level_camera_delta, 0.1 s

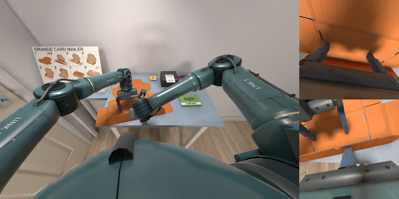R -44 467 304, -9 88 46, 98 -1 22, 0. L -118 498 366, 9 91 -41, 98 0 21, 109. Base. Head -11 49. Camera 516, 0 75 66, 100 0 0

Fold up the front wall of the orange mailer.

R496510520501500500500 L501510497499500499501 B500500500 E499500
